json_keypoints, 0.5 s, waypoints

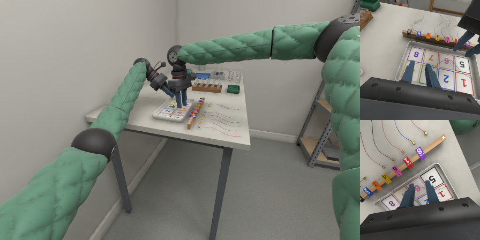R 786 -300 60, -11 -6 -99, -50 87 0, 28. L 930 -306 67, -38 -66 -65, -81 58 -11, 28. Camera 148 -39 344, 82 -32 -47, -37 -93 0
{"right": {"points": [798.7, -293.1, 179.5, 798.0, -320.9, 60.3, 774.1, -279.3, 60.4]}, "left": {"points": [975.7, -226.8, 145.0, 910.5, -291.6, 64.2, 949.3, -319.6, 69.7]}}

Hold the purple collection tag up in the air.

{"right": {"points": [783.4, -237.7, 157.9, 763.6, -298.3, 53.4, 726.4, -268.0, 53.9]}, "left": {"points": [958.8, -211.3, 144.8, 885.9, -271.0, 66.6, 924.7, -299.4, 67.0]}}
